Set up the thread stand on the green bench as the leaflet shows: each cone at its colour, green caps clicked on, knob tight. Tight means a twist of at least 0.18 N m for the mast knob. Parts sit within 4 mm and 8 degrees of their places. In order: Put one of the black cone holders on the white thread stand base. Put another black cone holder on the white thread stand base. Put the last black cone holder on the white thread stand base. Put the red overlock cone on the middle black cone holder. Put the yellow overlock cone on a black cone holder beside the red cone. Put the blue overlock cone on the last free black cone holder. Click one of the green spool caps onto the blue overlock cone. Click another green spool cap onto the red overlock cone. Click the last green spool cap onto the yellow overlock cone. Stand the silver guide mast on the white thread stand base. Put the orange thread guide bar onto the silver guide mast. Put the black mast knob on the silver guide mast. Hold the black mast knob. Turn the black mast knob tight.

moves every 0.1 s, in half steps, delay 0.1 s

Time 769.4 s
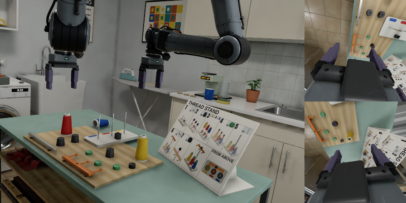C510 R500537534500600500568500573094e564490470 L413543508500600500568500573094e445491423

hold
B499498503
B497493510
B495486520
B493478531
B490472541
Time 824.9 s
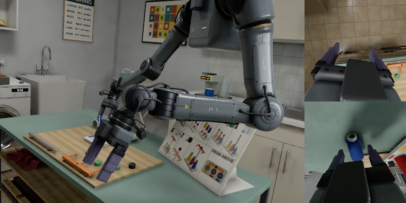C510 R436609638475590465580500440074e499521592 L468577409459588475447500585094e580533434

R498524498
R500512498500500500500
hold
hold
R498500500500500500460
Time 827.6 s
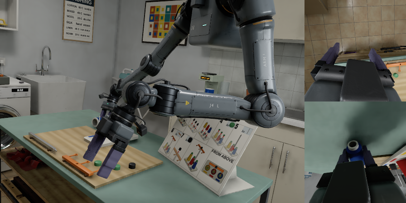C510 R435611637474590465580500440046e499515597 L468574409459588475447500585094e580529434

R500454498e500462492 L500454498e498460500
R500458498e500460498 L500458498e498460500
R500460500e500458502 L500462502e498460500
R500464502e500456506 L500466502e498460500
R500474502e500454516 L500476500e500462502
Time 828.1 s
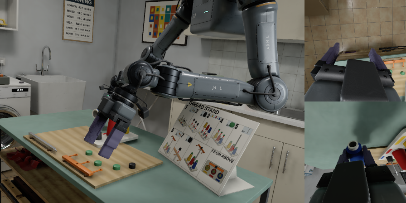C510 R435599637474590465580500440046e499504595 L468561409459588475447500585094e580518434

R500488500e500474512 L500490500e500478502
L500498500e498496500
Le498502500
hold
hold
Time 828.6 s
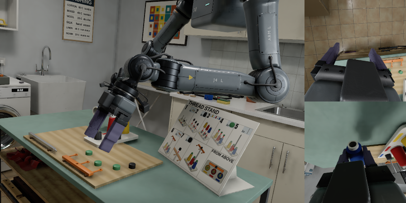C510 R436596637474590465580500440046e499499597 L469558409460588475447500585094e580513434

R500476500502500500500
R502454494506498498500
R504450482516494496500
R508454476528490494500
R508458472534488493500
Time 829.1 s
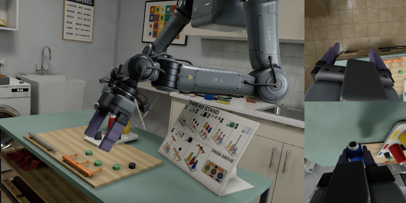C510 R436586635477593473582504443046e503506581 L468558409459588475447500585094e580513434

R505462470534488493500
R504466472534486495500
R504468476532486495500
R506470478532484495500
R504470478532484497500
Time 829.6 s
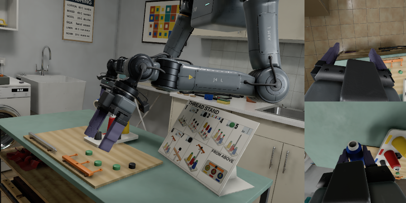C510 R437577629483599499588515455046e517512574 L468558409459588475447500585094e580513434

R504474478532482497500
R504476476532482497500
R502476476532482497500
R502478476530480497500
R502480474530478499500
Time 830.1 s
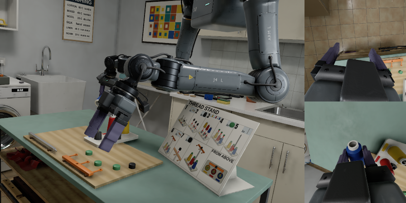C510 R438570622484595528594523477046e534514586 L469558409459588475447500585094e580513434

R502482472530478500500
R502484472528478500500
R500484470528478500500
R501488468528476500500
R501490468528476500500
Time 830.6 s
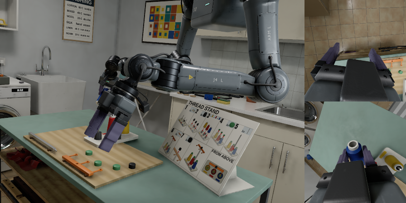C510 R439565614476584550597525504046e536505610 L468558409459588475447500585094e580513434

R499490464526476500500
R499492464526474502500e421436551
R499494464524474502500e419436537
R501496466524476500500e418440521
R501498460522476500500e418446505
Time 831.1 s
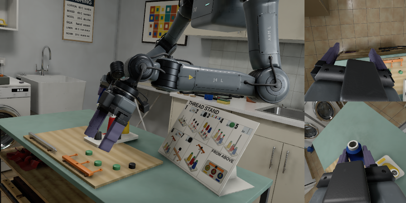C510 R439562605460567563591521535046e511484628 L468558409459588475447500585094e580513434

R501498458522474502500e420452491
R501496454522472502500e422458479
R501496450522470502500
R501496448520470504500
R503498444520470504500
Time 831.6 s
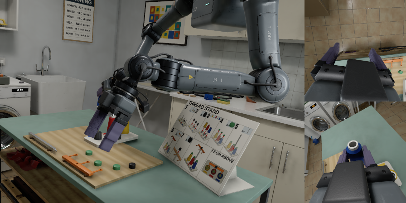C510 R439561593442552563578513562046e489472621 L468558409459588475447500585094e580513434

R503498438520470504500
R503496432518468504500
R503496424516470504500
R505496416514472504500
R507498424510478504500
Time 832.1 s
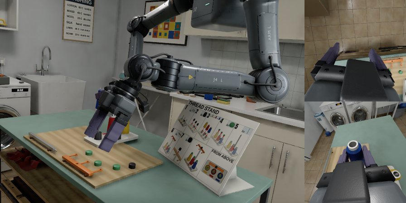C510 R439560576424540552558504581046e476470606 L468558409459588475447500585094e580513434

R505500446506486502500
R502500472504492500500
R500498490
hold
R500500500
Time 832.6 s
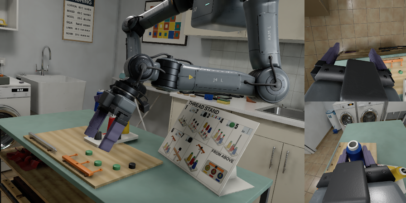C510 R440560564418536544547500588046e472471596 L468558409459588475447500585094e580513434

hold
R500514500
R500534500
R502556498
R502574498
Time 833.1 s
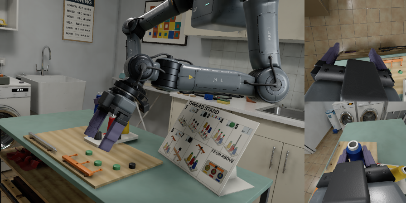C510 R440565564418536544547500588045e473473594 L468558409459588475447500585094e580513434

R500582500
R500584500
R502570500
R502552500
R500536500
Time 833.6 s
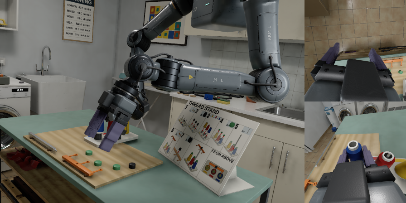C510 R440586563418535544547500588045e481488585 L469558409459588475447500585094e580513434

R500528500
R502524500
R502522500
R500514500
R500506500
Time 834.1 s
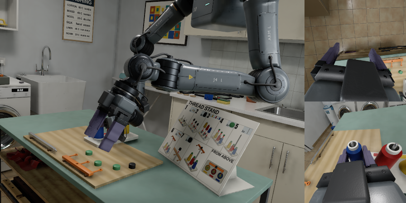C510 R440593563418536544547500588045e486494581 L469558409459588475447500585094e580513434

hold
hold
R500500500500500500519
hold
hold
hold
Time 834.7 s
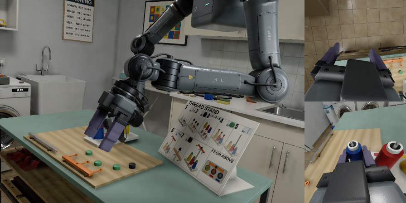C510 R440594563418536544547500588050e486494581 L468558409459588475447500585094e580513434

R500498500
R506484498
R514466494
R518448482498502496500
R519438466494504492500
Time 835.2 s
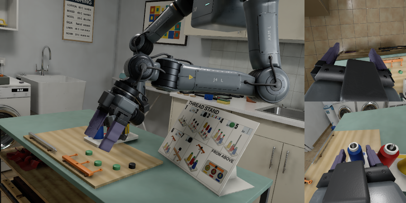C510 R442590563418536544547500588064e484491583 L468558409459588475447500585094e580513434

R509446448490506486500
R499464428484510478492
R491482418482512474500
R489496420482512472500
R491512426482512472500
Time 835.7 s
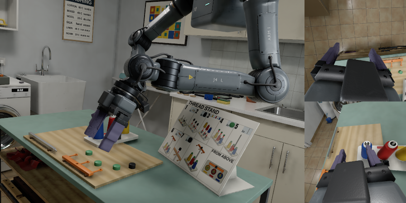C510 R443578547429554544554502584064e483488590 L468558409459588475447500585094e580513434

R491528432480510474500
R493546440480510474500
R497564450480512474500
R499574458482510474500
R499578460482508476500
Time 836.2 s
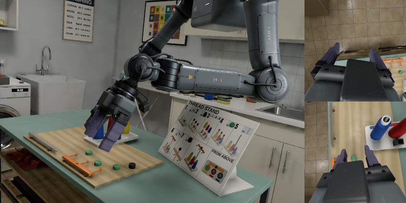C510 R441590529453579539565501576056e500504578 L468558409459588475447500585094e580513434

R499566466486506482500e515514440
R502546474492504490500
R500524486496502496500
R502508494498500498500
hold
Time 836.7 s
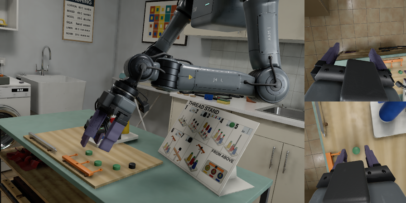C510 R441603522465587533568500573056e502506568 L468558409459588475447500585094e580513434

hold
R496522502498502500500
R494544506
R496544504
R498532502
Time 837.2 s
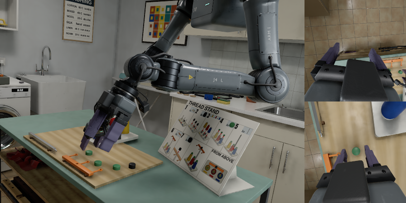C510 R440609523465588533569500573056e502506562 L468558409459588475447500585094e580513434

R498518502
hold
hold
R500500500500500500460
R500500500500500500460
R500500500500500500460
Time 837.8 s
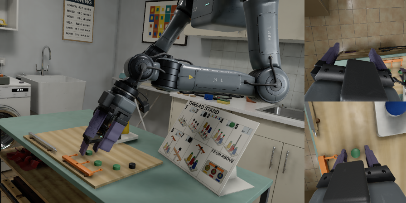C510 R440612523465588533569500573056e502506559 L468558409459588475447500585094e580513434

R500500500
hold
R500500498500500500460
R500500500500500500469
hold
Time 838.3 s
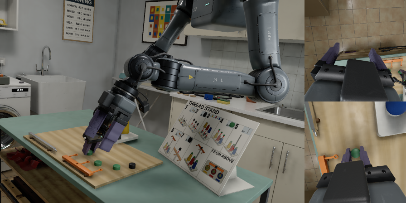C510 R440612523465588533569500573029e502506559 L468558409459588475447500585094e580513434

hold
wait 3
R500478500
R500452504
R500430518500504500500
R500414528500508500500
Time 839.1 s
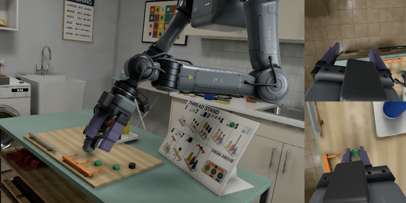C510 R440607523465588532569501573029e502506565 L468558409459588475447500585094e580513434

R501404536500512500500
R501402542502514500500
R501408550502516500500
R503420560502518500500
R503448580502516500500
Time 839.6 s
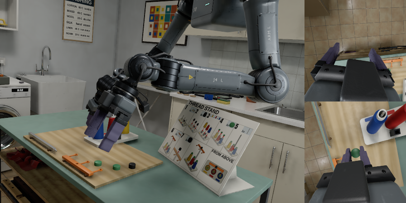C510 R440582533469588536576501565029e507507585 L468558409459588475447500585094e580513435

R504476598502516500500
R504492602500514500500
R502498592500510500500
R501500570502506500500
R501500546502504500500
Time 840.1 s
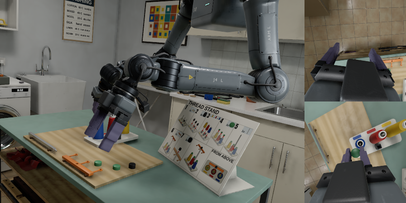C510 R442575559474588540584500554029e518506601 L468558409459588475447500585094e580513435

R500502522
hold
R500500500
hold
hold
R500508500
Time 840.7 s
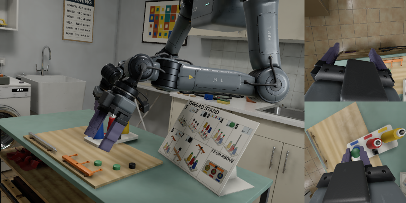C510 R442575564474588541585500553029e519506602 L468558409459588475447500585094e580513434

R500518500
R500518500
R500514500
R500512500
R500512498
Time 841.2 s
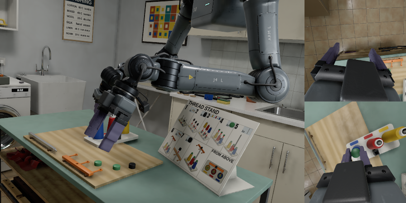C510 R442578564474588541585500553029e519506602 L468558409459588475447500585094e580513434

R500518500
R500524500498500500500
R502528498
R504528496
hold
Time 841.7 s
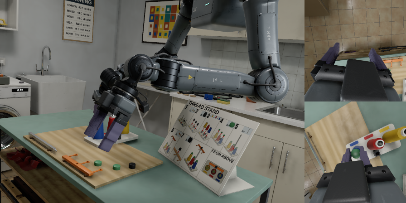C510 R441580564475588541585500553029e518506601 L468558409459588475447500585094e580513434

R502514500
R502504502
R500496502
R500494502
hold
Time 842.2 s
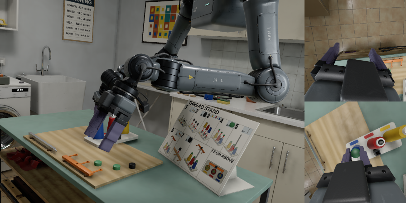C510 R442580564475588540585500553028e519506601 L469558409459588475447500585094e580513434

hold
hold
R500492500502500500500
R500486500
hold
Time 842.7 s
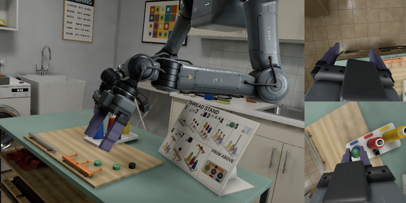C510 R442579564475588541585500553028e519506601 L468558409459588475447500585094e580513434

R502502500
R502506500
R500508500
R498514500
R500518500
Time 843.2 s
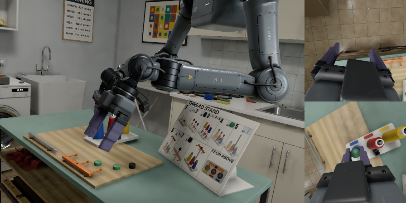C510 R442580564474588541585500553028e519506601 L468558409459588475447500585094e580513434

R500518500
R500518502e490498500
R500518502
R500514502
R500502502
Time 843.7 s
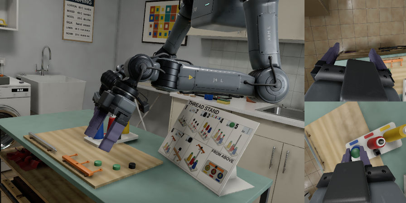C510 R442581563474587541585500553028e517505601 L468558409459588475447500585094e580513434

R500492502
R500490502
R498490502
hold
hold
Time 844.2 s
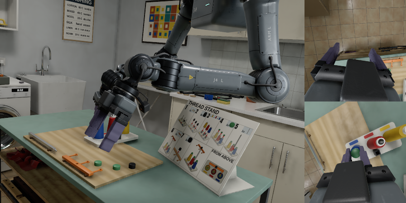C510 R442581564474588540585501553028e518506602 L469558409459588475447500585094e580513434

R498492500502500498518
hold
hold
R496492500502500500500
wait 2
R502498498
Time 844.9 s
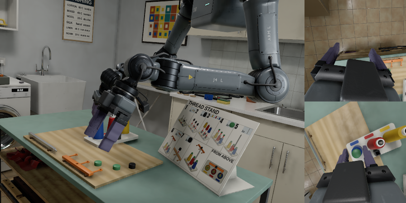C510 R442580564474587541585500553046e517505602 L468558409459588475447500585094e580513434

R504480492
R510468478500498498500
R515488448498488496500
R517520418496478496500
R518538404496472494500
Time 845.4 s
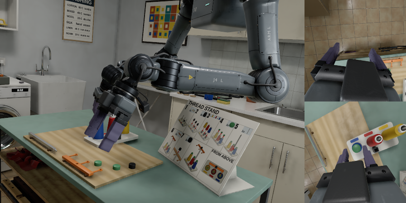C510 R443576558474588540583499556046e518506600 L468558409459588475447500585094e580513434

R518542404496466492510
R519542410494464492500
R519540416494464492500
R517540416494464492500
R517540414494464492500
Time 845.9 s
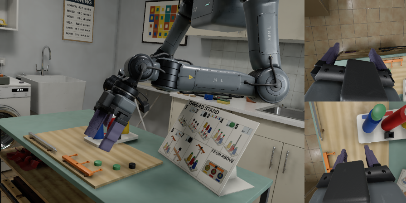C510 R449588530469592525558497581056e511508587 L468558409459588475447500585094e580513434

R519540412494464492500
R521542412494466492500e479498444
R521542412494468492500e479496438
R517538416496474494500e483496434
R515530436496482496500
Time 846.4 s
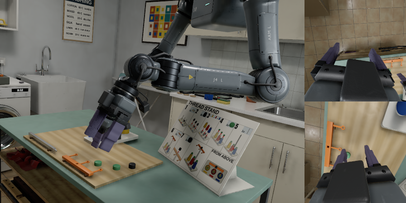C510 R453599508470595512532498595056e507508574 L468558409459588475447500585094e580513434

R511518458498490498500
R506508482498496498500
R502502494
R500500500500500500500
R500500500
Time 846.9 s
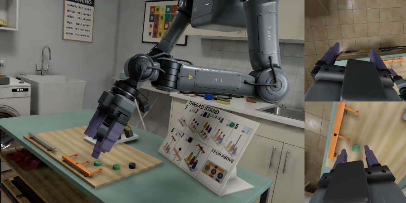C510 R455604498471595508523499597056e506508565 L468558409459588475447500585094e580513434

R500504500
R498522502
R496542502498498500500
R496544500
R498534500
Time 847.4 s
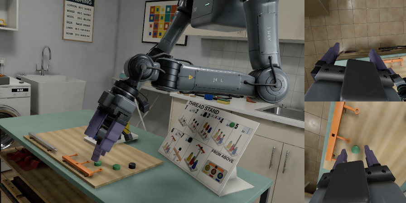C510 R455610498471595507522500598056e505507560 L468558409459588475447500585094e580513434

R498518500
hold
hold
R500500502500500500460
R500500500500500500460
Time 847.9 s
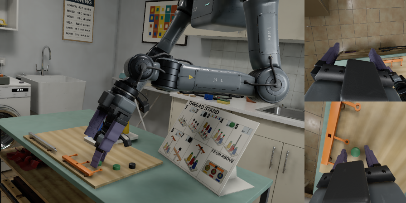C510 R455613498471595507522500598056e505507558 L468558409459588475447500585094e580513434

R500500500500500500460
hold
R500500500500500500460
R500500500500500500461
hold
hold
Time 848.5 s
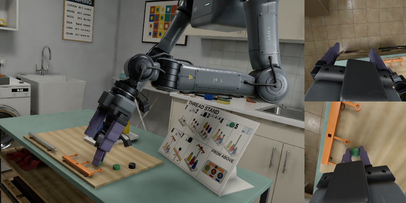C510 R455613498471595507522500598029e505507559 L468558409459588475447500585094e580513434

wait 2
R500478502500502500500
R500454510500504500500
R501436534500512500500
R501428556500520500500e517508578
R501428572500528500500e527508578
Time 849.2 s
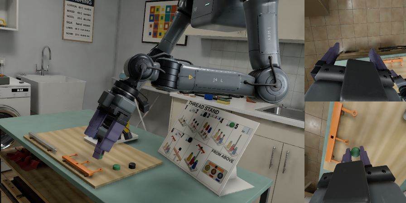C510 R455604501471595508526500597029e507509568 L468558409459588475447500585094e580513434

R499432578500534500500e539510567
R503442582502536498500e545510555
R503454584502538498500
R501466586502538500500
R501476586502538500500
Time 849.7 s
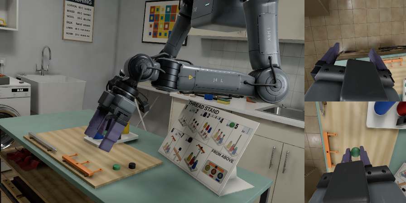C510 R455587522475596516554500584029e518511585 L468558409459588475447500585094e580513435

R503482586500538500500
R503484586500536500500
R503484588502536500500
R502482590502536500500
R502482596500536500500
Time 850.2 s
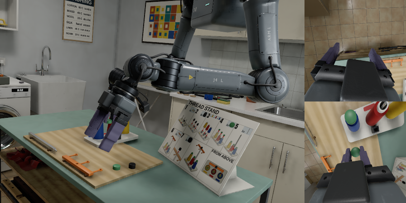C510 R456581549484596524582500557029e533512594 L468558409459588475447500585094e580513435

R504482598500536500500
R504484596502532500500
R501484588502526502500
R501486568502518500500
R501492544502510500500
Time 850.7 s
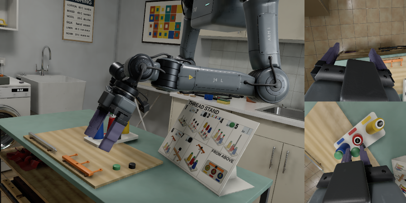C510 R457576574491596528595500531029e544512596 L468558409459588475447500585094e580513435

R500496520
R500498508
hold
hold
hold
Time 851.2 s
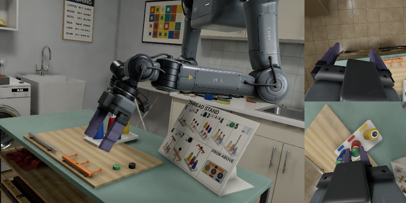C510 R457575578492595529596500528029e545511596 L468558409459588475447500585094e580513434

hold
R500510500
R500518500
R500518500
R500514498
R500512500
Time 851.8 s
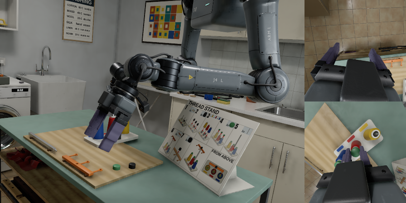C510 R457578578492595529596500528029e544511597 L468558409459588475447500585094e580513434

R500512500
R500514500
R500514500
R500514500
R500516500
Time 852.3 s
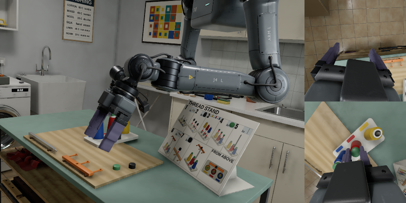C510 R457581578492595529596500528029e543511597 L468558409459588475447500585094e580513434

hold
hold
R500504502
R500496502
R500494502
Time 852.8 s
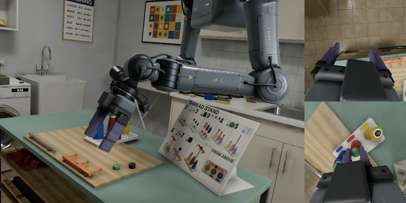C510 R457582578491595529596500528029e543511597 L468558409459588475447500585094e580513434

hold
hold
hold
R500494502500500498518
hold
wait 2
